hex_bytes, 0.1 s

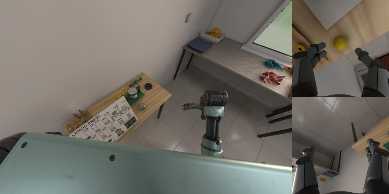R 329 579 278, 15 96 26, -98 12 13, 126, tips 0 -75 146, 12 74 147, -12 74 147. L -537 828 95, 0 100 0, 10 0 -100, 74, tips 0 47 146, 12 -44 147, -12 -44 147. Base. Camera 892, 0 85 53, 100 0 0

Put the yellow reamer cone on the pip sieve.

8008008008008008000008008008008008008008008008007F380384B8008008007998007EA80080080D80080080D800800800800
